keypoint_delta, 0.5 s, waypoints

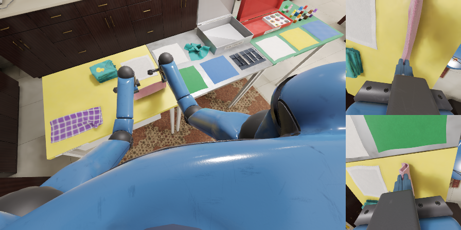R -63 690 578, -11 96 24, 41 27 -87, 4. L -251 691 489, -11 96 24, 41 26 -87, 4. Base. Camera 1625, 0 91 42, 100 0 0

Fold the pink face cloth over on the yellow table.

R527530444486485527482489537 L526530444483489536487485526 B500500500
